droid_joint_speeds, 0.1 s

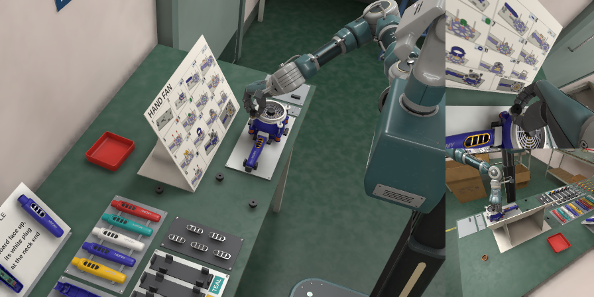R joints 71 75 -100 120 31 -67 95, 468 -315 857, 0 0 -100, 87 -49 0, 17, tips 15 31 125, 24 64 125, 6 62 125, -10 43 56, -22 42 51. Torso joints 711. Base. Camera 183 906 1963, 21 -66 -72, -94 -35 5

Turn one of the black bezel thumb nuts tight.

[-0.08, -0.58, 0.26, -0.36, 0.61, -1.30, 1.56, 0.98, 0.000, 0.000, 0.000, 0.000, 0.000, 0.000, 0.000, 0.000, 0.000, 0.000, 0.000, 0.000, 0.000, 0.000, 0.000, 0.000, 0.000, 0.000, 0.00]
